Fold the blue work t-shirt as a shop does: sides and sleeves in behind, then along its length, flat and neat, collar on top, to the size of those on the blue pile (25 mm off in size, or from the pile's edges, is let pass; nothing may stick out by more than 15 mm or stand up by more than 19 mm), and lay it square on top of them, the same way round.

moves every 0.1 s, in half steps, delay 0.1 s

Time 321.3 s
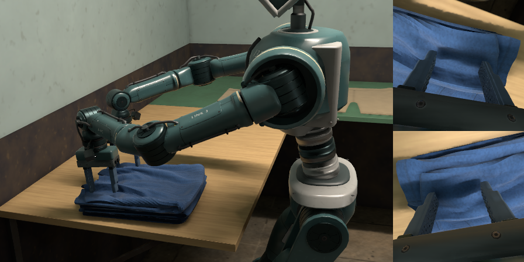C520 R437663615507600498597492476060e499593649 L426662571507600498403508524060e469604513

R500516500 L500516500500500500500
L500508500
hold
R500500500
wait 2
R500500502 L500500498
L499500496
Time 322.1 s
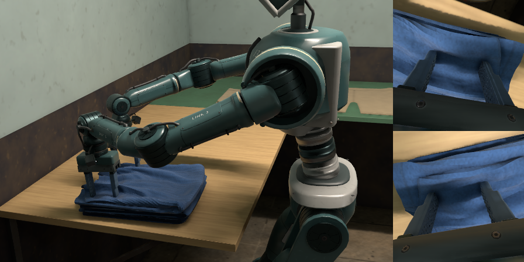C520 R436665615507600499597493476060e499594649 L426664571507600498403508524060e469605514

R501500506 L499500494
R502500508 L499500494
R502500508e501492506 L498500492
R501500506 L498500492
R502500508 L498500490
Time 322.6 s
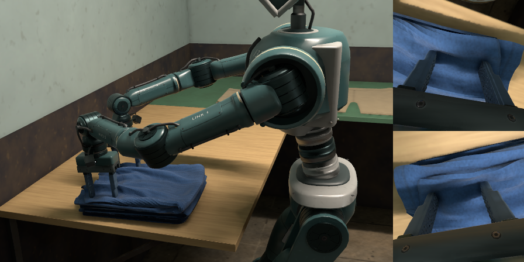C520 R437665616507600499597493476060e500593650 L425664570507600498403508524060e469605512

R502500508 L498502492
R502500508 L498500492
R502500508 L498500492
R502500510 L498500492
R502500508 L499500494
